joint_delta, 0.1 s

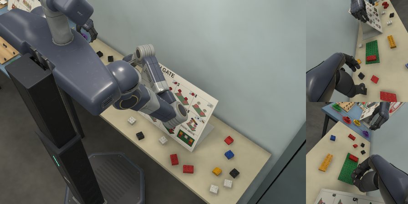R joints 23 41 -77 102 53 -74 -17, 356 65 185, -2 -3 -100, 14 99 -4, 0, tips 15 41 123, 24 50 125, 6 52 125, -10 43 56, -22 42 51. L joints 90 47 -63 86 82 -101 -73, 365 403 208, -4 -3 -100, -46 89 -1, 42, tips 15 -19 124, 24 -76 125, 6 -76 125, -10 -40 66, -21 -39 60. Torso joints 683. Base. Camera -324 -727 1328, 44 41 -80, 68 -74 -1

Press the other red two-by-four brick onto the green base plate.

R585506506567535430498500t500501500i500499500m500501500r500499502l501499503 L512495463429488496351501t500501500i500500500m500500500r500500500l501500500 B500500500
